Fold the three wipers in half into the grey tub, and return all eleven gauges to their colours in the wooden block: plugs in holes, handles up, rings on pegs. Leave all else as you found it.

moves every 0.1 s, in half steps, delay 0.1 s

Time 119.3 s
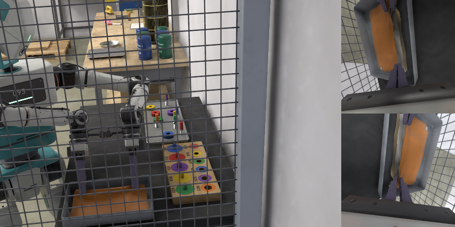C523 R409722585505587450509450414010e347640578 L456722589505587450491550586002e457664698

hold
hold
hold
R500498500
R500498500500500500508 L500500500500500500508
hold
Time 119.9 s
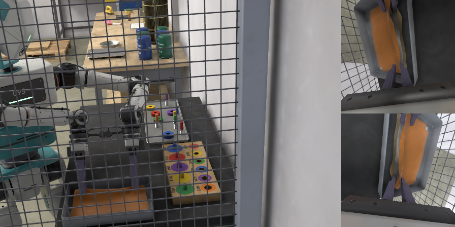C523 R409722585505587450509450414028e347640578 L456722589505587450491550586024e457664698

hold
hold
L498498501
R500498500
R499496503 L501496502
R499492506 L501492504
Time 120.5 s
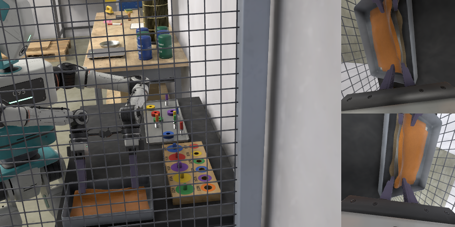C523 R409721585505587450509450414028e347640578 L456722590505587450491550586024e457664698

R500490507 L500488507
R500486507 L498484508
R499480510 L499480510
R499476513 L499478513
R498474516 L498476516
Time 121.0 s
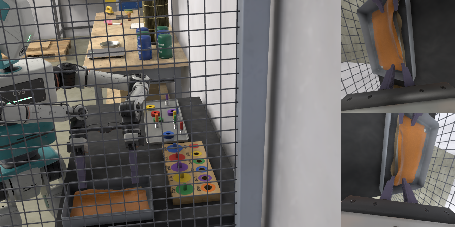C523 R409717587505587450509450414028e347638579 L456717592505587450491550586024e458663700

R497472517 L498472516
R498470518 L499470517
R499468520 L496466519
R498466518501496502500e499476506 L499466520501496502500e503478515
R497466514504490502500e491472497 L500468522505488504500
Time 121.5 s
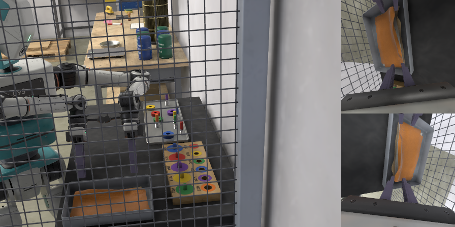C523 R409709592505587451509450414028e347634580 L455709597505587450491550586024e458660704

R494470509508486504500 L501470523506480506500
R491474508509480506500 L500472526507474507500
R488476503510478508500 L501474531508470509500
R486478500510478508500 L501476535509468511500
R483482497510476508504 L501480538511470510500
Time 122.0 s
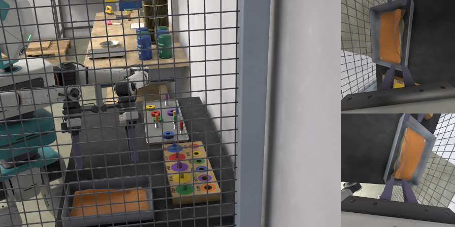C523 R406701594509591459528459413028e342628575 L455701605510590459465542584024e458654706

R480484494510476508500 L501482542510470508500
R476486492510478508513 L501484545510470508503
R476488492510478508500 L501486545509470511500
R475492490510478508516 L501488545509470511505
R475492488510478508500 L501490545511470510500
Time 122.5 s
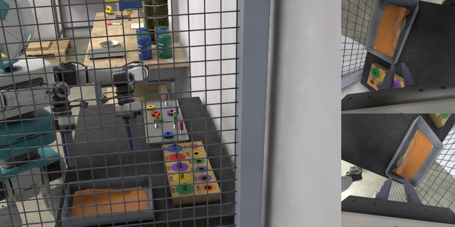C523 R399697592510595470550469419049e333628567 L456696617512595470439531573029e458651710

R474494486510478508509 L501490545510470508500
R474496486510478508500 L499492546508470509500
R472498487510478508509 L501496545509470511505
R474500486510478508500 L500498543511470510500
R476500485510476508508 L500498540511470510500
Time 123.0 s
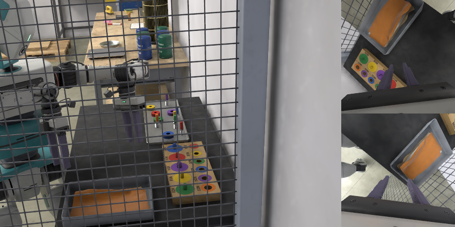C523 R392696588508598482568481429067e323630560 L456694630511598482418519554034e457650714

R477500487510476508500 L499498539509470511500
R478502488510478508509e470504484 L500500536508468509504
R479504490510478508500 L499502532510468508500
R483504492509478506506 L499502527510472508500
R487504494509480506500 L500502522508474509500
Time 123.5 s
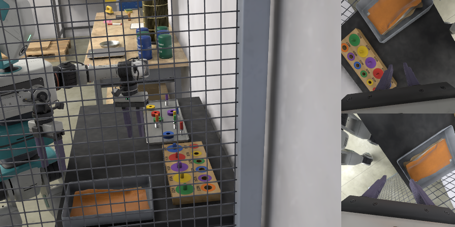C523 R387696585505600492582491443090e317632557 L456694639507599492405509531038e457649716

R489504495509484506500 L500502514507476507500
R493504497506486506500 L499504510507480507500
R497504499505488504500 L497504507506484506503
R498502501505490504500 L499502506505486504500
R497502499504492502500 L499502503504490502500
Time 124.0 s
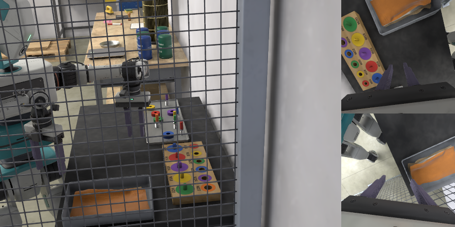C523 R385697585501600499590499456090e315634555 L455695642501600499401501512038e457650715

L500502500501494502500
R500500500500498500500
hold
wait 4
B500500501
B501500504
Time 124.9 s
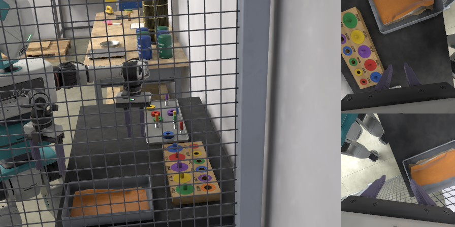C523 R384698585500600500591500459090e315635555 L455695642500600500400500508041e457650714

B503500508
L500500500 B504500511
B504500513
B505500515
B505500515
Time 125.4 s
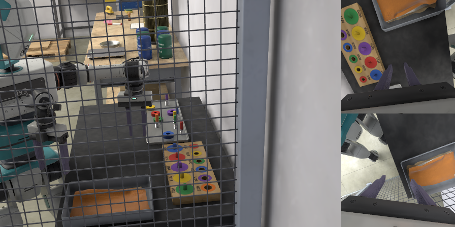C523 R388698585500600500592500462090e320635554 L457695645500600500400500505041e457650717

B505500514
B504500512
B503500510
B502500506
hold
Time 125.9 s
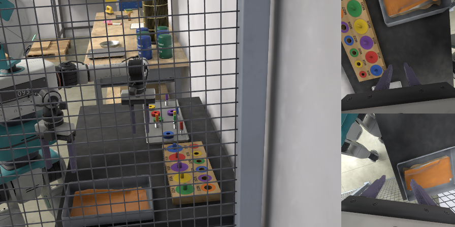C523 R394698587500600500594500466090e327635551 L460695650500600500400500500041e456650722

hold
hold
hold
hold
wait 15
L502500506499496498500
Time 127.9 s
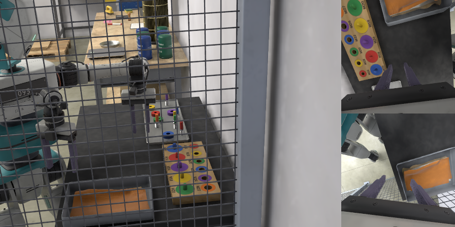C523 R394698587500600500594500467090e328635551 L460695650500600500400500500041e456650722

L503500515498492497500
L504500524498486497500
L506500532497482495500
L507500536497478492500
L506500539496476491500
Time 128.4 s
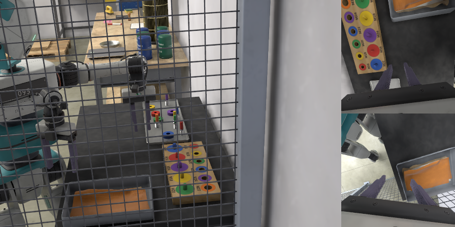C523 R394698587500600500594500467090e328635551 L461695657505600498401505485041e453649731

L506498539495476492500
L506498539495474492500
L506500539496474491500
L508500538496474491500
L509500539495472492500
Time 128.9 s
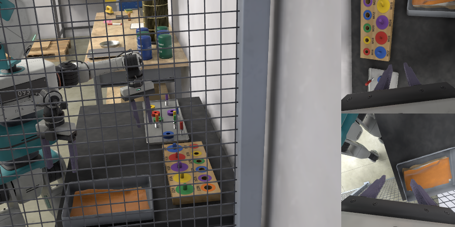C523 R394698587500600500594500467090e328635551 L463695668515599495409512461041e446647743

L507500541495472492500
L506500539496472491500
L508500538496470491500
L506500539495470492500
L507498541495470489500
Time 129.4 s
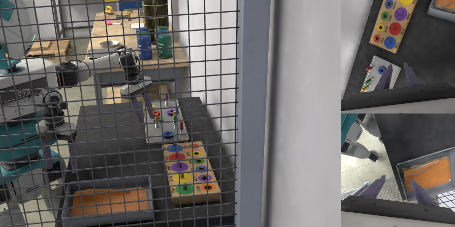C523 R394698587500600500594500467090e328635551 L465695678524597496423517439041e439646752

L507498541495470489500
L508500538495470492500
L506500539495470492500
L507500541495470489500
L507500541495470489500e468500524
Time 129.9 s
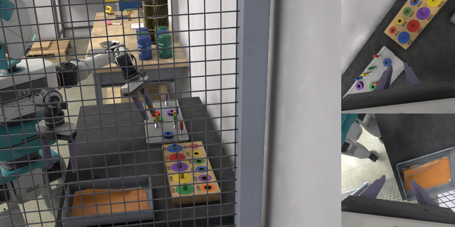C523 R394698587500600500594500467090e328635551 L467695689535594499445519418041e429643761

L506500539495470489500
L506498539495470489500
L507498541496470491497
L507500541495470492500
L507500541493470490500
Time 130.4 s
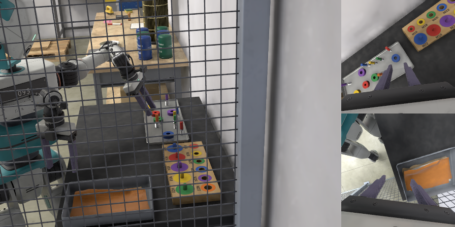C523 R394698587500600500594500467090e328635551 L470694700543590506473519406041e420643767

L507500541495470489500
L507500541495470489500
L506502539496470491500
L505502540496470491500
L507502541495472489500e477502508
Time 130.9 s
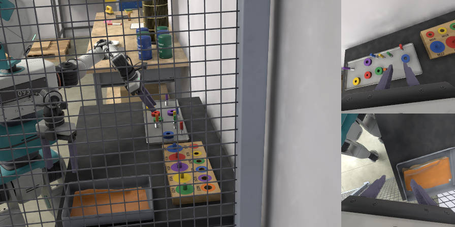C523 R394698587500600500594500467090e328635551 L472695711549586515503515401038e413641771

L507502541493472490500e477508508
L506504539495472492500e481502508
L505508540496474491500
L505510540496474491500
L505512537495474492500
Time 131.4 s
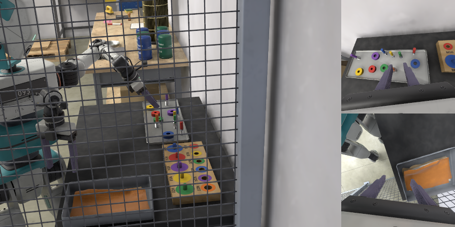C523 R394698587500600500594500467090e328635551 L473696722552582524530508405038e406641773

L505514537497474492500
L506518534497476492500
L504524528496478493500
L503528522496480493500
L503530515498486494500
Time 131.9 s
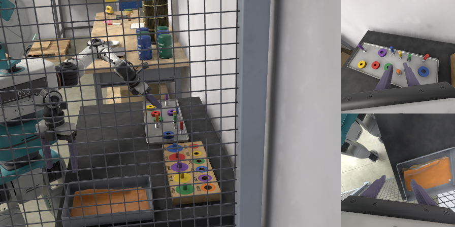C523 R394698587500600500594500467090e328635551 L475701731551580532551502414038e403640774

L500528507
L498520501500498500500
L500512500
L500506500
hold
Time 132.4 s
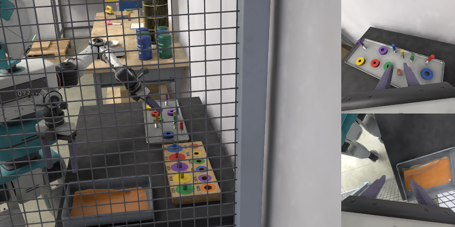C523 R394698587500600500594500467090e328635551 L475707732551579535556500417038e405640774

hold
L500504500500500500497
L500512500
L502520499e502506503
L500526500
L500528500
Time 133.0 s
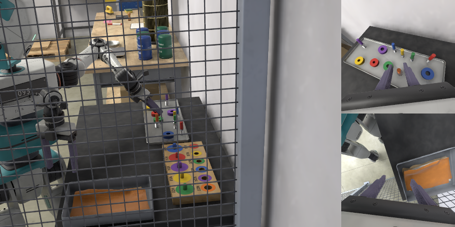C523 R394698587500600500594500467090e328635551 L475710732551579534556500417035e406641773

L500530500500502500500
L500526500
L500522500
L500516500
L500510500
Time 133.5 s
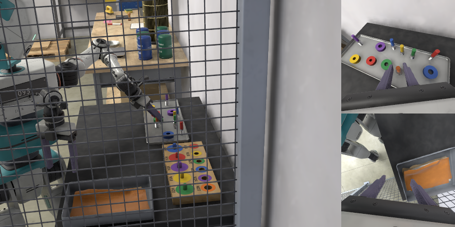C523 R394698587500600500594500467090e328635551 L475717732551579534555500416035e408640773

hold
hold
L500500500499500498465
hold
hold
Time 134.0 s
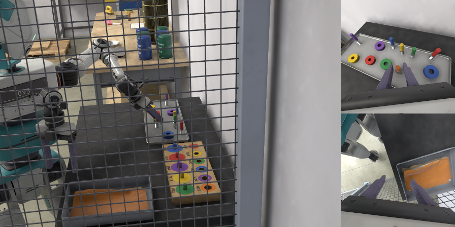C523 R394698587500600500594500467090e328635551 L475718732552579534555500416035e408640773

hold
hold
hold
hold
hold
L500492500
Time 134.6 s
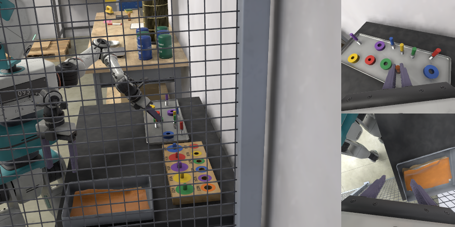C523 R394698587500600500594500467090e328635551 L475718732552579534555500416014e408640773

L500484500
L500472500
L499460498
L501448497500502500500e479504509
L501438494500506500500e478506507
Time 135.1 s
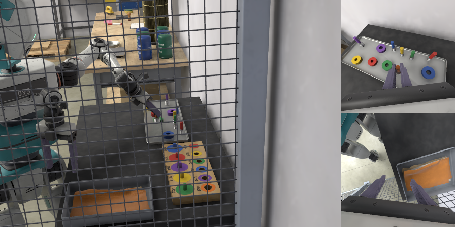C523 R394698587500600500594500467090e328635551 L475709732552579533554499416014e404640774

L508434476500510500500e502506499
L516440456500514500500
L525458433502516499500
L530476418502518499500
L531490413500520500500
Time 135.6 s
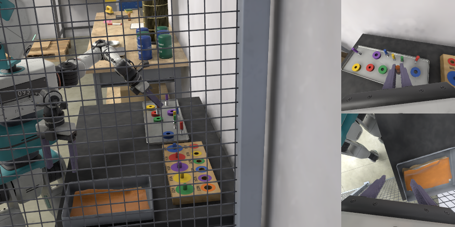C523 R394698587500600500594500467090e328635551 L479696720555579527544500410014e409642772

L530498411500520500500
L528500412500520500500
L529498409499520498500
L529498409499522498500
L530500411500522500500
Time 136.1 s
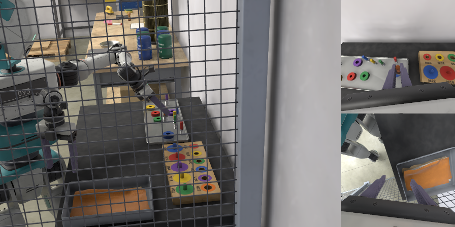C523 R394698587500600500594500467090e328635551 L488696693560579515524500403014e434645757

L530500411500522500500
L530500411499524498500
L528498412499524498500
L527498410499524498500
L529498409500522500500
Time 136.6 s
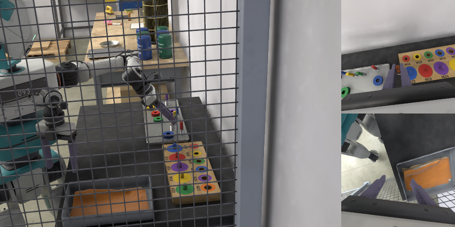C523 R394698587500600500594500467090e328635551 L495696671561579503505500400014e445648745

Re500502500 L530498411500522500500e531506446
L530498411497524499500
L528498412497524499500
L527500410499524498500
L527498410499524498500
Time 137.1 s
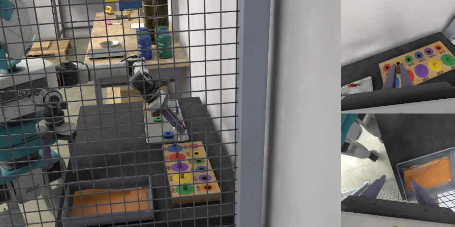C523 R394698587500600500594500467090e328635551 L503696646560579490483500401014e453651729

L528498412499522498500
L528498412499522498500e515498440
L527498410499522498500
L527498410499522498500
L528498412499522498500
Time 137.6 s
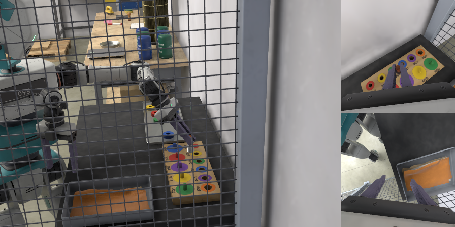C523 R394698587500600500594500467090e328635551 L511696619557579476461500408014e459652708

L528498412497520499500
L528498412498520501500
L529500414499520498500
L526504419499518498500
L524508427499514498500
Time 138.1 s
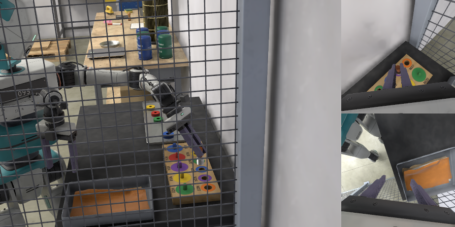C523 R394698587500600500594500467090e328635551 L518697597551579467446500416014e458653692

L520516436499512498500
L516524449499512498500
L511532466499508498500e489506469
L508536483499506498500
L506534494
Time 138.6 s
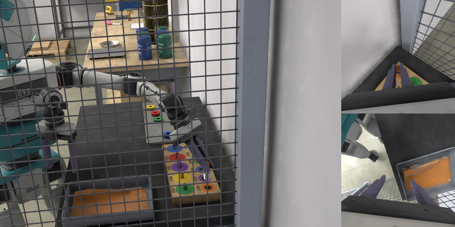C523 R394698587500600500594500467090e328635551 L523704583548579461437500422014e455655675

L502530499
L500520500
L498514501
hold
hold
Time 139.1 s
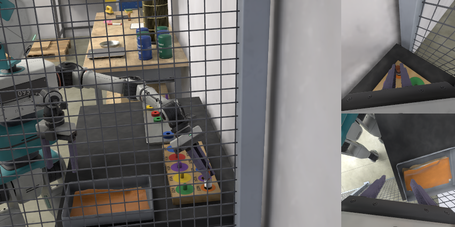C523 R394698587500600500594500467090e328635551 L523710583548579461437500423014e454658675

L501498502
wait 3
L500500500
L498502501
L498504501
L500504500
L500506500
